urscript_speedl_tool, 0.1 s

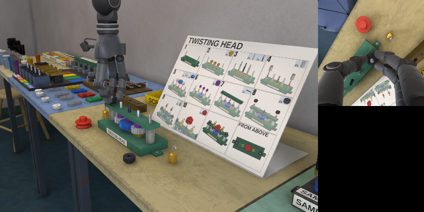R -140 237 816, 0 100 -1, 32 1 95, 16, tips 0 -20 176, 15 17 177, -15 20 177. Base. Camera 334, 0 31 95, 100 0 0

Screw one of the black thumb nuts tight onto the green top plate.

speedl(in_tool([0.002, 0.002, 0.001, -0.05, -0.03, 0.17]), a=5)
rq_move(254)
set_thumb([0.000, 0.000, 0.000])
set_index([0.000, 0.000, 0.000])
set_middle([0.000, 0.000, 0.000])
set_base([0.000, 0.000, 0.00])
